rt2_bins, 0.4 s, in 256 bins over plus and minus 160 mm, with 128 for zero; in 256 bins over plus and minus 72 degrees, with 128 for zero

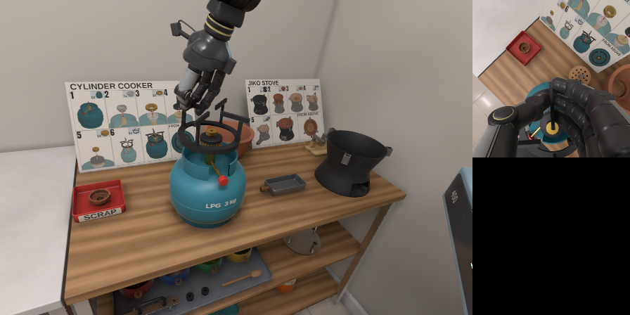R 765 14 324, 36 5 -93, 12 -99 -1, 0, tips 0 -11 175, 30 9 177, 0 11 178, -30 10 178. Camera 363 493 552, 39 -76 -52, -85 -52 11

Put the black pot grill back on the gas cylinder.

0 128 127 114 127 128 128 254 128 128 128 128 128 128 128 128 128 128 128 128
